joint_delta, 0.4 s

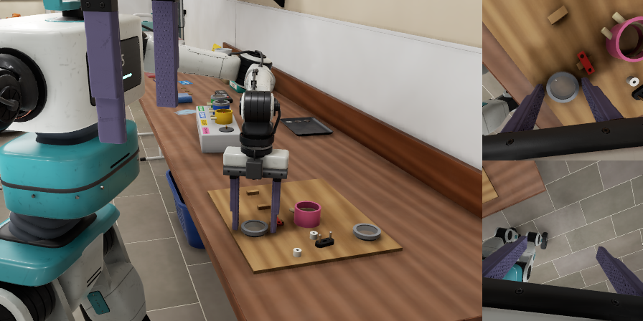R joints -10 127 38 96 -49 107 -152, 357 -362 392, 0 0 -100, 0 -100 0, 128. L joints 77 32 -89 112 77 -88 -5, 388 99 26, 0 0 -100, 99 10 0, 70. Torso joints 362. Base. Camera 574 -839 531, -21 91 -35, 97 23 1

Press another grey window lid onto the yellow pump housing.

L501500501500501499500454 B500500500
